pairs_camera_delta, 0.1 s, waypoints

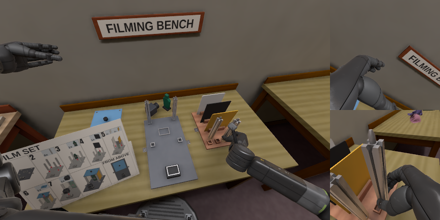R 315 132 654, -19 4 98, 96 -22 19, 16, tips 15 29 124, 24 60 125, 7 60 125, -9 40 58, -21 40 53. L -352 -182 417, 77 -19 61, 61 52 -61, 96, tips 15 12 123, 21 -106 124, 4 -106 125, -13 -107 122, -28 -104 102. Base. Head 4 49. Camera 691, 0 -66 -75

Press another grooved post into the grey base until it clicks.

R: position x=-1 y=-4 z=-5 rotation rx=+0.0 ry=-0.4 rz=-0.3 grip=-14 thumb thumb_x=+1 thumb_y=+11 thumb_z=-4 index index_x=-1 index_y=-6 index_z=-2 middle middle_x=+0 middle_y=-5 middle_z=-2 ring ring_x=+0 ring_y=+0 ring_z=-1 little little_x=+0 little_y=+0 little_z=+0 | L: position x=+0 y=+1 z=+0 | base forward=+0 left=-1 turn_left=+0.0
